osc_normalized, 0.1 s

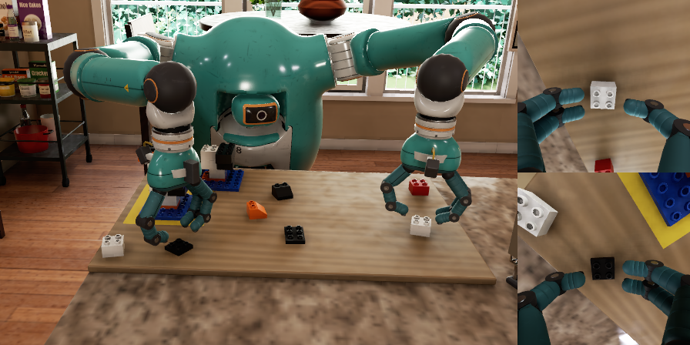R 630 -126 35, 0 -1 -100, -76 65 -1, 40, tips 0 -29 129, 12 28 130, -12 28 130. L 583 275 39, -1 0 -100, -35 -94 1, 43, tips 0 31 130, 12 -29 131, -12 -29 131. Base. Camera 1361 -25 438, -93 3 -38, 3 100 1

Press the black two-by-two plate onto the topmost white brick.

[0.000, 0.000, -0.005, 0.000, 0.000, 0.000, 0.36, 0.000, 0.000, 0.000, 0.000, 0.000, 0.000, 0.000, 0.000, 0.000, 0.000, 0.000, 0.000, 0.000, 0.000, 0.000, 0.32, 0.000, 0.000, 0.000, 0.000, 0.000, 0.000, 0.000, 0.000, 0.000, 0.000, 0.000, 0.000]
